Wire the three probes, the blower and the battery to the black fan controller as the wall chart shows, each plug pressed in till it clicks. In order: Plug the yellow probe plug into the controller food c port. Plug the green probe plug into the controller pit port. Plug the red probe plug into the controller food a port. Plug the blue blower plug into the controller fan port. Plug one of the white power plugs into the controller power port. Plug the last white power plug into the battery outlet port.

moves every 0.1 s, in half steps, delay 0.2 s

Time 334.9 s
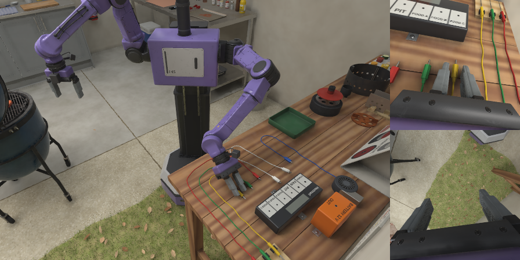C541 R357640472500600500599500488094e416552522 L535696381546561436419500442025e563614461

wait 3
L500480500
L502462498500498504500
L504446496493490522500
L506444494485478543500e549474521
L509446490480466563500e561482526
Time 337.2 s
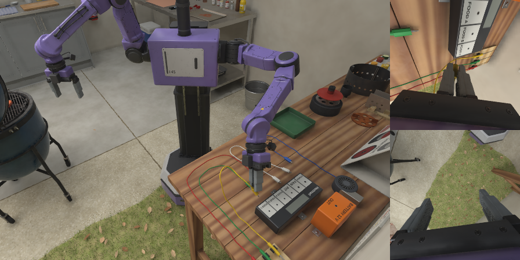C541 R357640472500600500599500488094e416552522 L545677370498580441549449429011e588613473

L536502464516446571500
L538508460516452565500
L536518462511466547500
L532524464
L523522475
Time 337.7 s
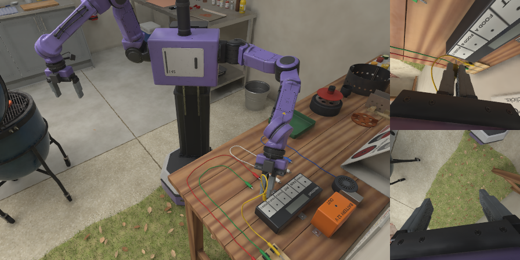C541 R357640472500600500599500488094e415552522 L553676363478580445589493454011e587619473

hold
hold
hold
hold
hold
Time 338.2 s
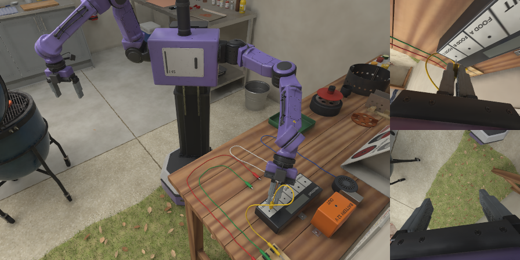C541 R357640472500600500599500488094e415552522 L556680359475579445591501459011e585621471

hold
L500502500
L498506500
L496510500
L498514500
L498514500
L500516500
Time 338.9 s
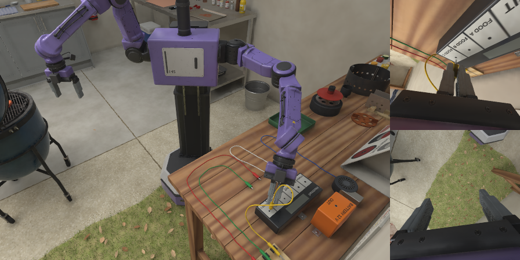C541 R357640472500600500599500488094e415552522 L556681359475579444591500459011e585622471

L500516500
L500516500
L500520500
L500522500
L500520500
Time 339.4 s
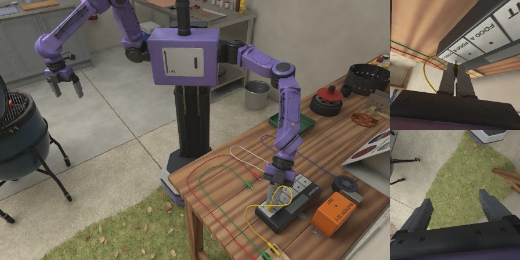C541 R357640472500600500599500488094e415552522 L556683359474579444591501459011e584623470

L500520500
L500524500
L500528498
L500528498
hold
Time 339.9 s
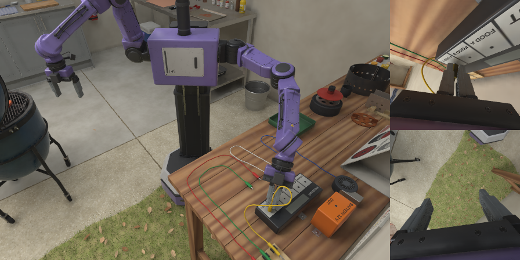C541 R357640472500600500599500488094e415552522 L556685359474578443591500459011e584624470

L500518500
L500514500
L500508500
L500504500
L500502500
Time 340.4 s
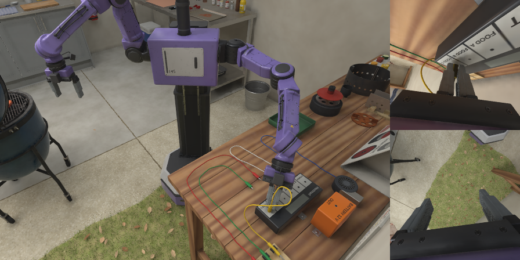C541 R357640472500600500599500488094e415552522 L556685359474578443591500459011e584624470

hold
hold
L500502500502500500515
hold
hold
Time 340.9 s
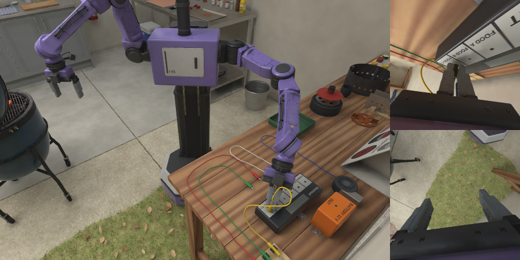C541 R357640472500600500599500488094e415552522 L556685359474579444591501459019e584624470

hold
hold
L504488506500500498500
L507474516
L508452531497508488500e539476526
L505434544492520473500
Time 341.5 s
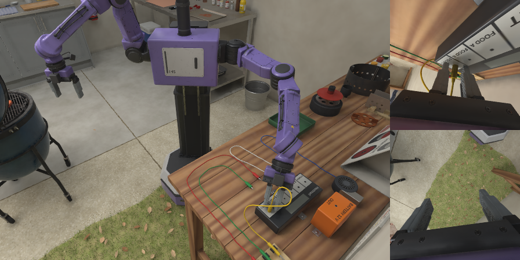C541 R357640472500600500599500488094e415552522 L556685359474579445591501459026e584623470

L497426548488532457500
L489430543485542443500
L480440537486550433500
L476450533486554427503
L476460531490554425500
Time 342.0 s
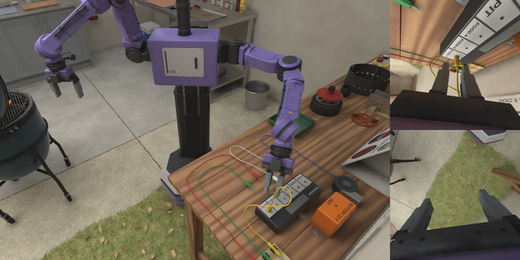C541 R357640472500600500599500488094e415552522 L556674366481580443584483448026e592617476

L478470533492554425503e500476504
L480482533494554424500
L482492535496554424503
L482502533500554424500
L484512535503554422504
